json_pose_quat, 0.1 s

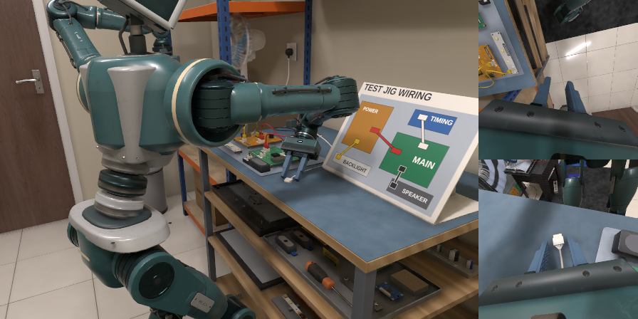R 387 -177 16, -70 -12 -70, -17 99 0, 36. L 315 326 242, -1 0 -100, -71 70 1, 30. Base. Camera -425 -765 424, 67 66 -33, 69 -72 -4
{"right": {"position": [0.387, -0.177, 0.016], "rotation": [0.383, 0.076, -0.920, 0.032], "gripper": 0.036}, "left": {"position": [0.315, 0.326, 0.242], "rotation": [0.003, 0.384, -0.923, -0.002], "gripper": 0.030}, "base": [0.000, 0.000, 0.000]}

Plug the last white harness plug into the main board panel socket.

{"right": {"position": [0.386, -0.176, 0.016]}}
